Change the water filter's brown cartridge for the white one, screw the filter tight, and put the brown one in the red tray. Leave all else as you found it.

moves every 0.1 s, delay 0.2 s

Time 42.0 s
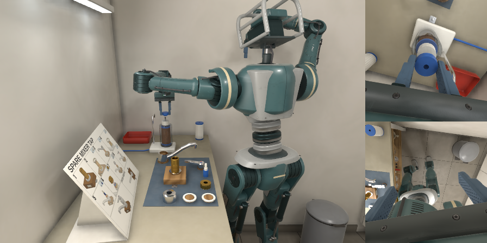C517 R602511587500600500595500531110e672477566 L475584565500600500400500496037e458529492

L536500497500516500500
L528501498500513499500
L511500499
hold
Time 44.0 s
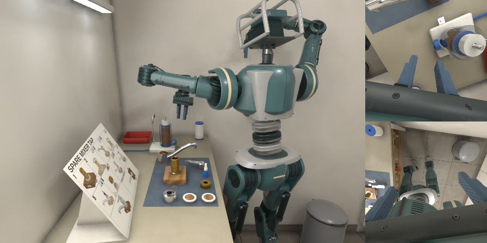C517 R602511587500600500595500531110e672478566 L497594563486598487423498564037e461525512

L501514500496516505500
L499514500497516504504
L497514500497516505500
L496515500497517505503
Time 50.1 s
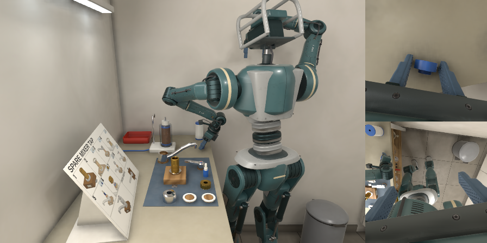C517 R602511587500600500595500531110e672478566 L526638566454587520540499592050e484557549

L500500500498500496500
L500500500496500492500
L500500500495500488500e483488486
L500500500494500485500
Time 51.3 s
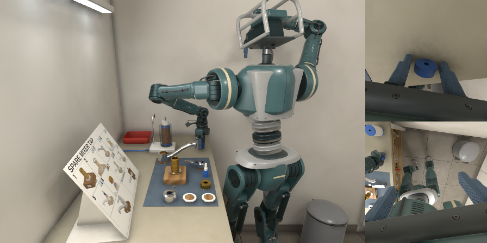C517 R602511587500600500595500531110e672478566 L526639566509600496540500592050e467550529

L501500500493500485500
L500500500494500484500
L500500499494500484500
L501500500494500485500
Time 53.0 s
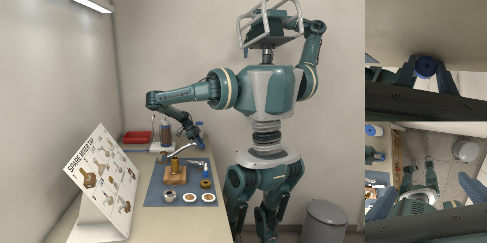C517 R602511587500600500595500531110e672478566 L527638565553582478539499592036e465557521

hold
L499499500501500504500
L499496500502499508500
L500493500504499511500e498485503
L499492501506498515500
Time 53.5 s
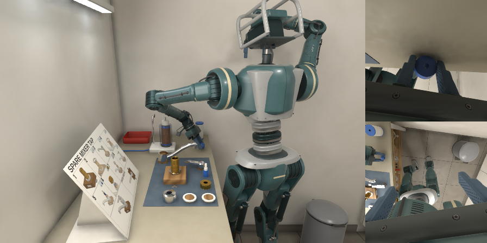C517 R602511587500600500595500531110e672478566 L527638565548585480539500592036e464555521

L497494502506498517500
L495498501505498517500
L494500501505498517500
L495500501506498517500
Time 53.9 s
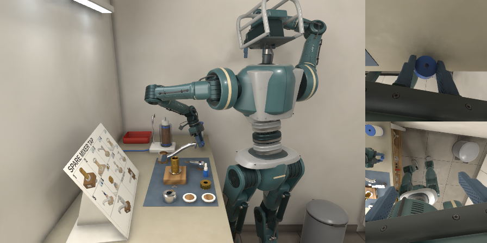C517 R602511587500600500595500531110e672478566 L526635565526596489536501593036e464549524

L495499501506498517500
L494499501505498518500
L494499502505498518500
L495499501505498517500
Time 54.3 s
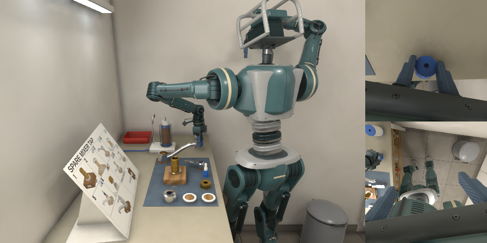C517 R602511587500600500595500531110e672478566 L523635566500600498533502595036e467546530

L495499501505498517500
L495499501505498518500
L495500501505498518500
L495499501505498518500
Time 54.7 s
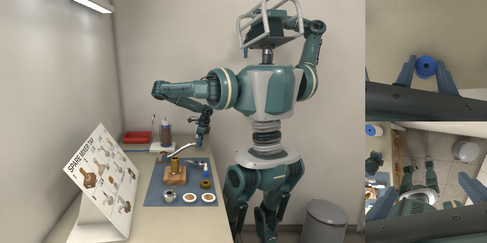C517 R602511587500600500595500531110e672478566 L521635567473596506529502596036e473547539

L495499501505497518500
L495499501505498517500
L495499500505498517500
L496500500505498517500
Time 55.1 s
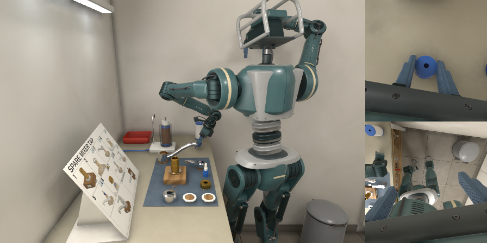C517 R602511587500600500595500531110e672478566 L519634567448585512525501597036e483551549

L497503501505498518500
L499505500504498518500
L500505500503498515500
L500505500502499511500
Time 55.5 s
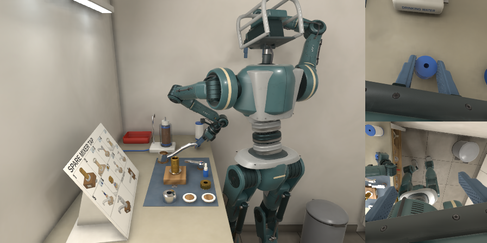C517 R602511587500600500595500531110e672478566 L518635567427567516521500598036e495558557

L500505499502499507500
L500505499501500503500
L500504500
hold
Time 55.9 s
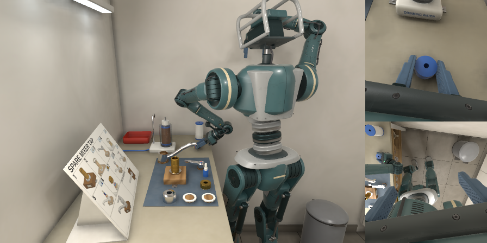C517 R602511587500600500595500531110e672478566 L518638567420557517520500598036e501563559

L500501500
hold
L500501500500500500520
hold
hold
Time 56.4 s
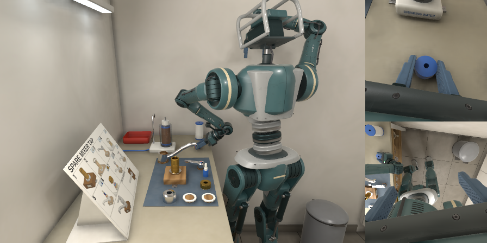C517 R602511587500600500595500531110e672478566 L518638567419557517520500598036e501563559

hold
hold
hold
L500489500500499499500
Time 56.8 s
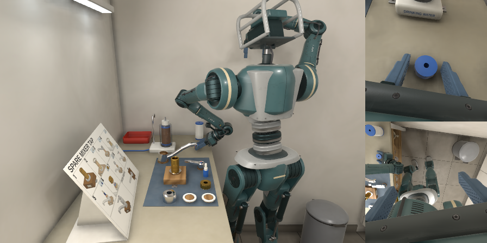C517 R602511587500600500595500531110e672478566 L518638567419557517520500598056e501563559

L499477500500499498500e493481502
L495467500500497494500e485461502
L491460499499494489500e475453494
L489456498499492486500
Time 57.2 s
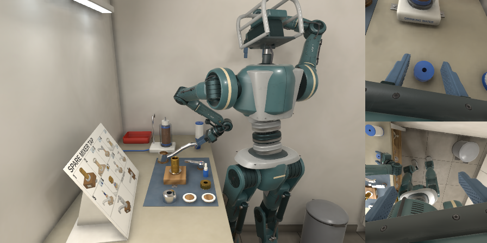C517 R602511587500600500595500531110e672477566 L517629567422561515518499598056e498554559

L489456498499491485500
L489456498500491485500
L489455499500491485500
L488456499499491485500
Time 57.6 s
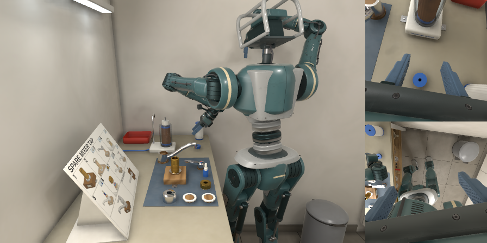C517 R602511587500600500595500531110e672477566 L512609566437577505505497600056e481535548

L487459499499492485500
L482463499500491485500
L478470499501491485500
L472478499502491485500
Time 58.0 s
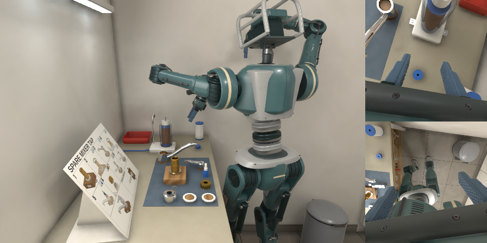C517 R602511587500600500595500531110e672477566 L506590566457590498491498600056e467525528

L467485499502491485503
L460491499503491485500
L457497500503492486500
L458501500503492487500
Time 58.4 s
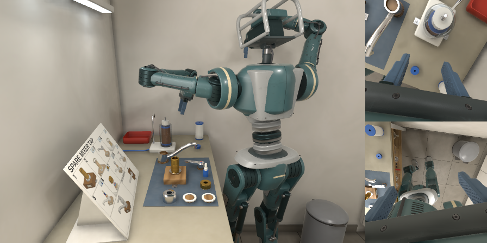C517 R602511587500600500595500531110e672477566 L491583565480598497477499597059e459528505

L462504500503493488500
L473513500502495492500
L485523500502497495500
L493528500
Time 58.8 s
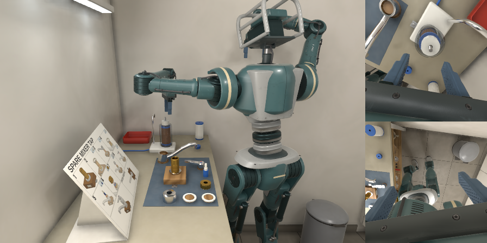C517 R602511587500600500595500531110e672477566 L475585565498600499467500595059e458533493

L498528500500499500495
L501524500
L501518500
L500509500
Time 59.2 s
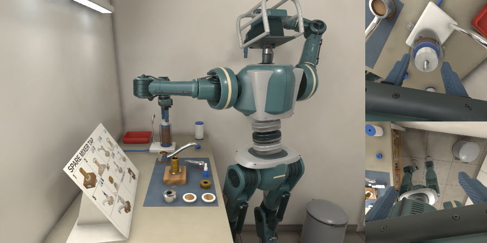C517 R602511587500600500595500531110e672477566 L473597565500600500466500594054e457536492

L500503499
hold
L500500500500500500460
L500499501500500500460
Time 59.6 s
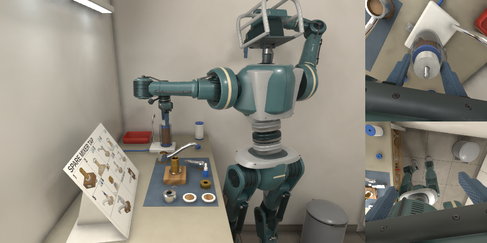C517 R602511587500600500595500531110e672477566 L473600565500600500466500594054e457537492

L500499500500500500460
L500500500500500500460
L500500500500500500490
L500500500500500500490
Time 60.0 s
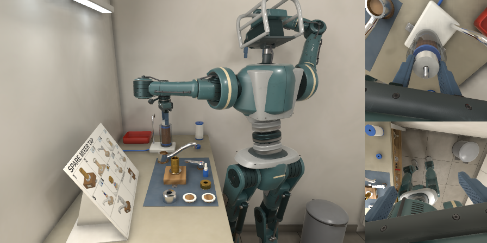C517 R602511587500600500595500531110e672477566 L473600565500600500466500594041e457537492

L500500500500500500490
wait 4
L500490500
L500479500
L500468500e501490499
L500459500
L500451501
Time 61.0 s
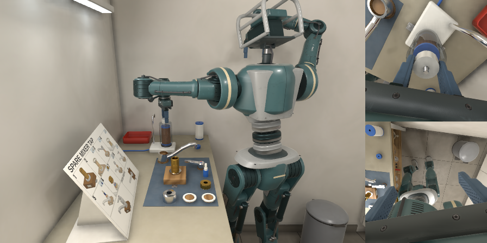C517 R602511587500600500595500531110e672477566 L473594565500600500466500594041e458534491

L500447501500501500500
L500445500
L501447501
L504452506
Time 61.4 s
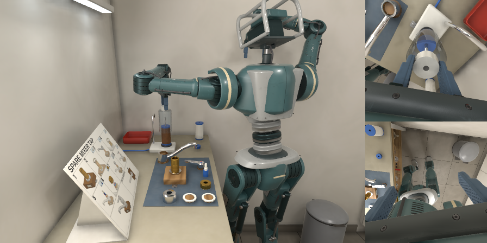C517 R602511587500600500595500531110e672477566 L473572565500600500467500594041e458530493

L509459513e505479521
L518474525e507478529
L526488535e509482536
L531499541e512485541
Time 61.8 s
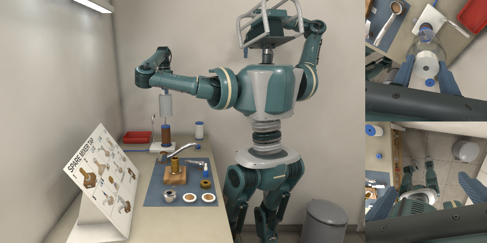C517 R602511587500600500595500531110e672477566 L476552569500600500466500594041e460521502

L531507542
L526520535500501500500
L519534526
L510545514
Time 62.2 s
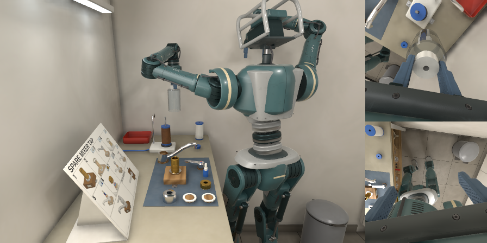C517 R602511587500600500595500531110e672478566 L490553587500600500467500594041e466517520

L504552505
L500554500
L499554499e496518499
L500554499e497518500
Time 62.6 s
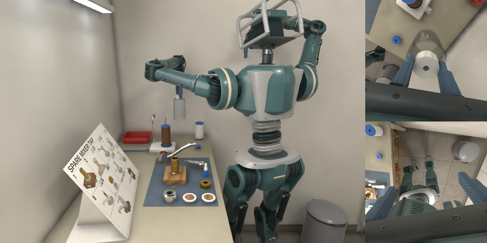C517 R602511587500600500595500531110e672478566 L494574592500600500467500595041e465525523

L500552499e498519502
L500546499e499516502
L500537500
L500524500
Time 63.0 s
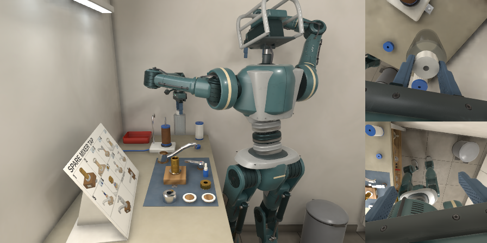C517 R602511587500600500595500531110e672478566 L494597592500600500468500595041e464533524

L500514499
L500506500
hold
hold
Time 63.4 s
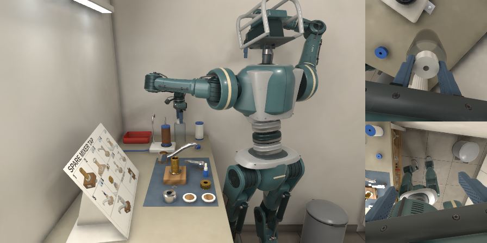C517 R602511587500600500595500531110e672478566 L494607592500600500468500595041e464536525

hold
L500502499500500500518
L500501500
L500500500
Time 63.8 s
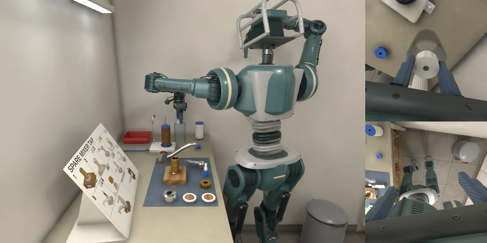C517 R602511587500600500595500531110e672478566 L494607592500600500468500595046e464536525

hold
hold
hold
hold
hold
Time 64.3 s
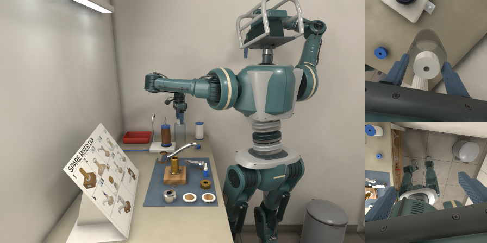C517 R602511587500600500595500531110e672478566 L494607592500600500468500595059e464536525

L500489500
L500478500
L500466500
L498459498500500501503
L492461491499500502500
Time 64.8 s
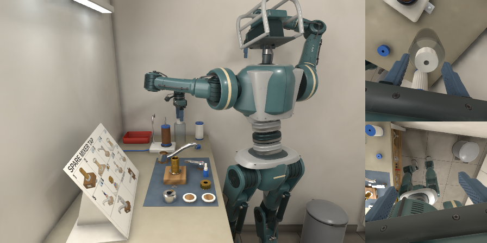C517 R602511587500600500595500531110e672478566 L494598592500600500468500595059e464533524

L486470482498500504505
L478482471498500506500e493490475
L472493463497499507505
L469499460497499508500
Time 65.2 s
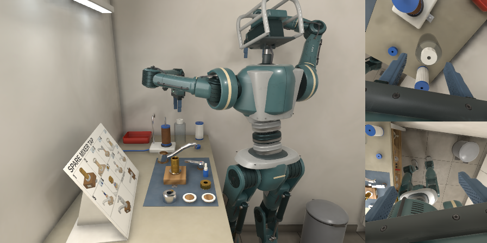C517 R602511587500600500595500531110e672478566 L488584584494600499467499595067e462528516

L470501461497500508500
L475507468497500507500
L483516478497499505500
L491528488
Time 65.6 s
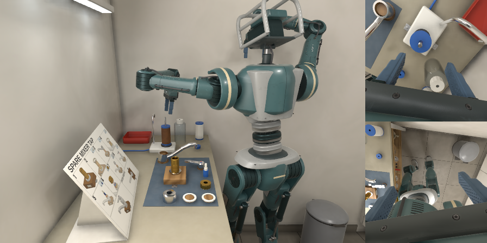C517 R602511587500600500595500531110e672478566 L475585568483598495467499594072e458530500

L496538496
L499538499
L500532500500500501496
L501525500
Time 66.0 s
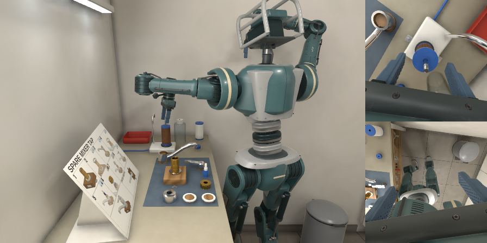C517 R602511587500600500595500531110e672478566 L472600565481598493466500594072e458535499

L501518500
L500510500
hold
hold
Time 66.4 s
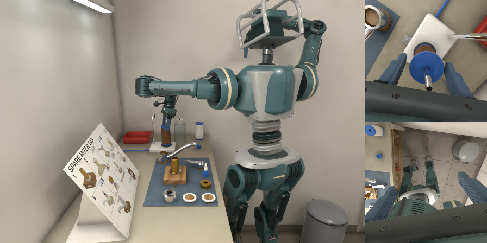C517 R602511587500600500595500531110e672478566 L472608565480598493466500594068e458537500

L500500500500500500460
L500500500500500500460
L500500500500500500460
L500500500500500500460
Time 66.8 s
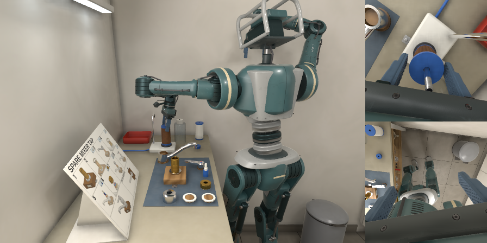C517 R602511587500600500595500531110e672478566 L472608565480598493466500594055e458537500

L500500499500500500490
L500500499500500500490
L500500499500500500490
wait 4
L500491500e500493498
L500481500
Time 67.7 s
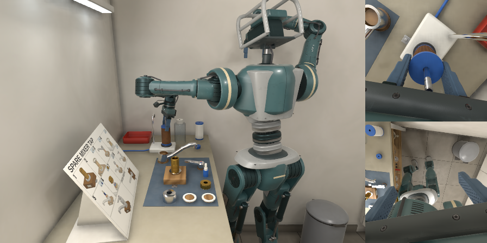C517 R602511587500600500595500531110e672478566 L472608565480598493466500594053e458537500

L500470500
L500462500500500500500
L501448500
L501440501
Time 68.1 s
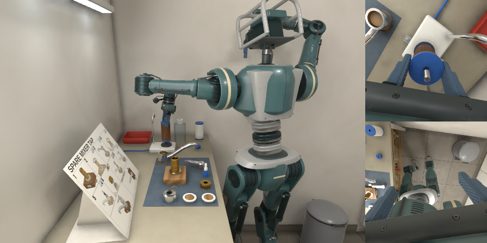C517 R602511587500600500595500531110e672478566 L472598565481598493466500594053e458534498

L501439501
L501439501
L501441501e502483502
L500446502e503482505
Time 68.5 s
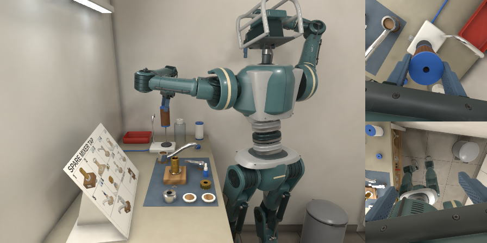C517 R601511587500600500595500531110e672478566 L472573565481598493466500594053e458528498

L492458507e503486507
L482477513e503491510
L469496522e503495514
L460504529e504496519
